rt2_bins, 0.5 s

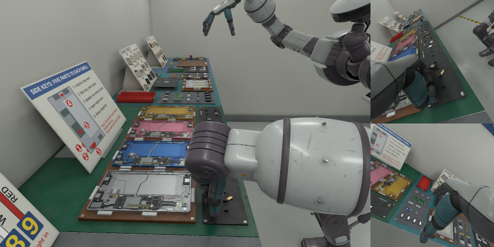R 648 -418 360, 0 0 -100, 100 0 0, 119, tips 21 -14 152, 30 130 154, 6 130 155. L 676 482 -4, -4 4 -100, -17 98 5, 3, tips 24 -41 133, 27 -75 136, 9 -55 93. Base. Camera 693 969 444, 9 -91 -41, -100 -10 -1

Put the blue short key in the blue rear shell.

0 128 128 128 128 128 128 0 128 128 128 128 128 128 128 128 128 128 127 132 128 128 128 252 128 126 128 128 130 128 128 128 128 128 128 128
